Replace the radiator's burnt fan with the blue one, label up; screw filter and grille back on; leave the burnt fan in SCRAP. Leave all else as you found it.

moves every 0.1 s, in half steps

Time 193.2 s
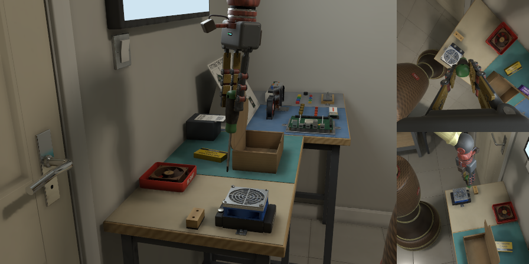C518 R522556480488599497460498591031e594433420

R528522565492520533500
R535530573493522534500
R537534574494524532500
R537534574493526530500
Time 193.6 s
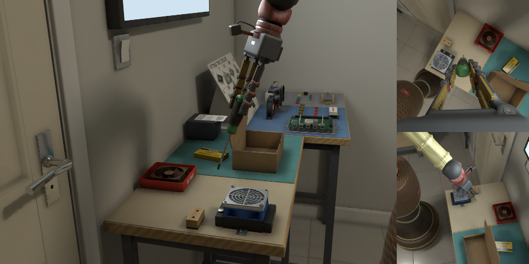C518 R528563496464593495476496597031e599435427

R537536574492526527500
R535536573492524527500
R531544562493522525500
R525548548495518522500
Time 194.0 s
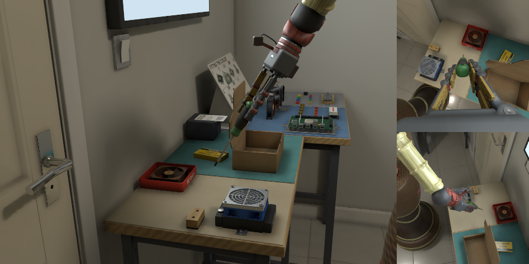C518 R535572511446584497493500600031e602442439

R515560526497512512500
R507564510500506504500
R503564499
R506556496501500498500
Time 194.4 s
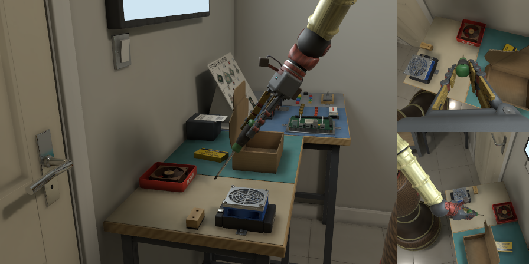C518 R536586513443582498497500600031e601450448

R517546497500500489500
R528540497502500481500
R538542497501500472500
R541552496502500466500
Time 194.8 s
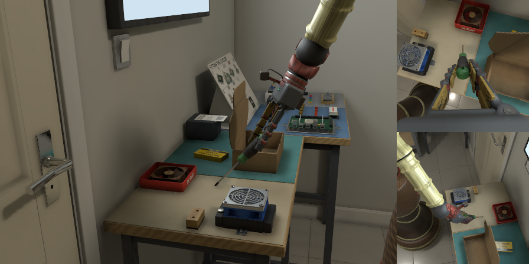C518 R543595514455589499497500600032e600453452

R538556497501500463500
R536558498501500463500
R530560496501500463500
R526560496501500463500
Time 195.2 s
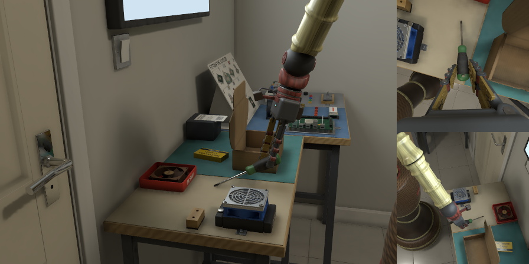C518 R550608514478598499497500600032e593456457

R521558496503500464500
R515554496501500468500
R509542495502500475500
R506528496501500483500
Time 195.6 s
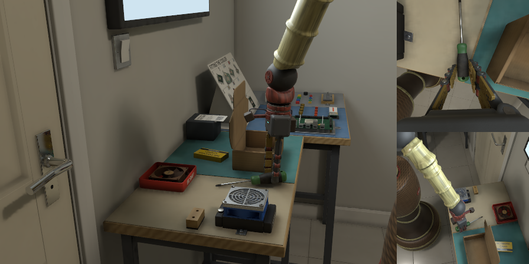C518 R552618514497600500497500600032e585462461

R503512497502500490500
hold
R503502497
R503502497499500497500
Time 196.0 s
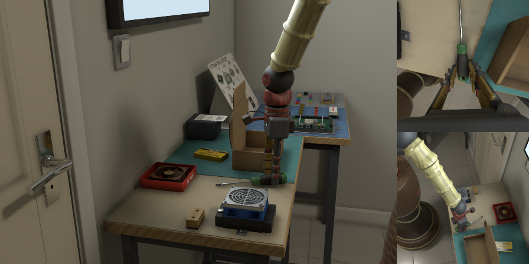C518 R552619514499600501497499600031e583463462

hold
R503502497499500497539
hold
hold
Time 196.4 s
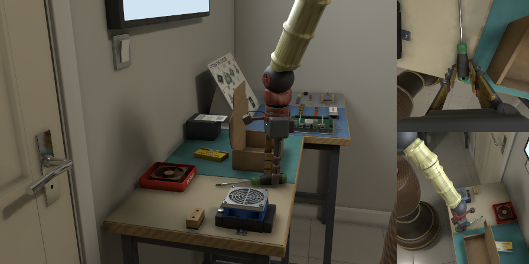C518 R552619514499600500496500600032e583463462

hold
hold
hold
hold
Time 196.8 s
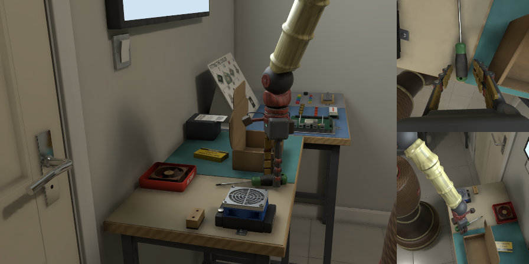C518 R553620514500600500497500600061e583464462

hold
hold
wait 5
R502494496
R502484496
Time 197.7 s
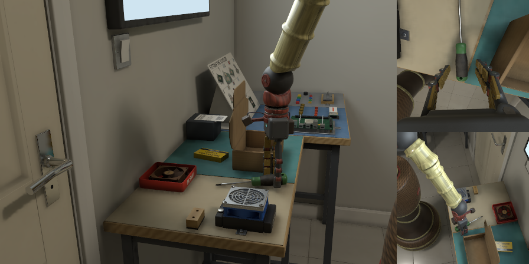C518 R553619514500600500497500600070e583463462

R502470496
R502446496
R502428495499500502500
R512424488493502510500
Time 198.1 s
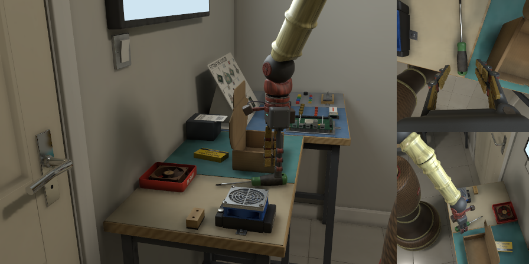C518 R553610513499600500497500600070e586457457

R526432476487504518500
R540440465485508528500
R546446457484510537500
R549448454486512542500
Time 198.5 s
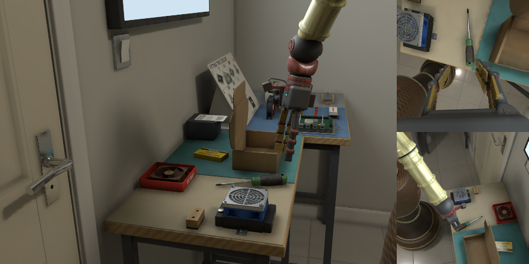C518 R560597507480598491501509600070e599448452

R546450457490512546500
R542454460497512547500
R539458462501512547500
R535460465506512546500
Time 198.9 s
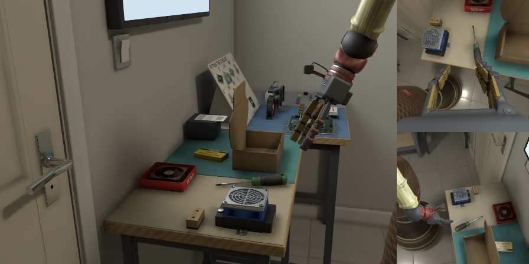C518 R569587499448585492506513599070e615443444

R531464470511514544500
R529466474516514542500
R527470475520514538500
R522478481518512528500
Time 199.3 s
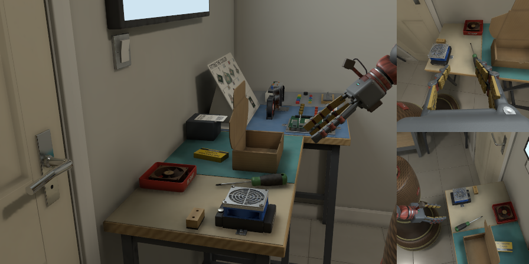C518 R575580493424565507513505599070e625444437

R513486486513510519500
R505492494
hold
R501496498500500500500
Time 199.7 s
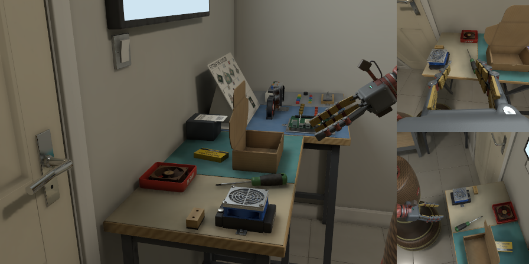C518 R577579492420558514518500598070e627446435

hold
hold
hold
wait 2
R500496496
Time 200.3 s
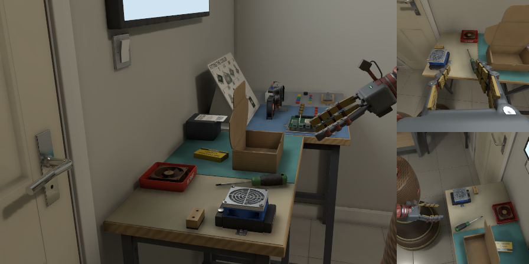C518 R577579492419558514518500598070e627446435

hold
hold
R499498497
hold
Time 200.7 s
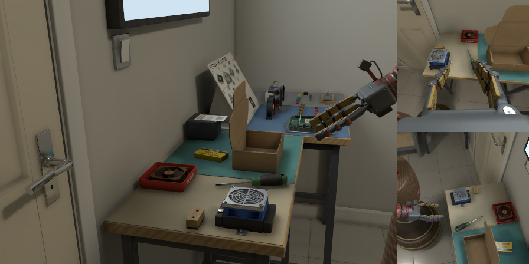C518 R577579492419558514518500598070e627446435

hold
hold
R502496496
hold
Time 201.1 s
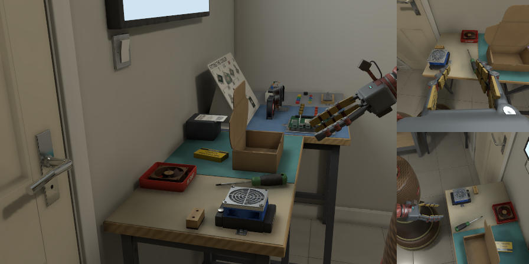C518 R577579492419558514518500598070e627446435

hold
hold
hold
